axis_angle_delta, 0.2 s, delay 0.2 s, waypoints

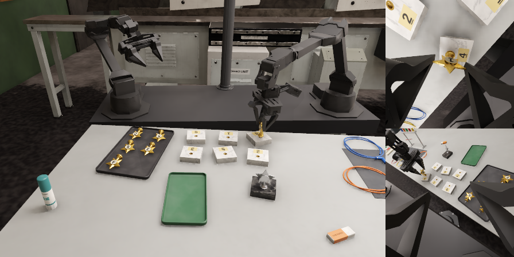R 247 -312 255, 62 56 -55, 63 -77 -8, 66. L 366 61 69, 1 0 -100, -99 -16 -1, 49. Camera 1206 -180 526, -87 0 -49, 1 100 0

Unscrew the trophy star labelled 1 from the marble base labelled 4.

right position: 0.0 0.0 0.0; rotation: -0.92 0.17 0.36 0.2
left position: 0.1 -0.1 0.1; rotation: -0.02 -0.01 1.00 17.7; gripper: 6.6
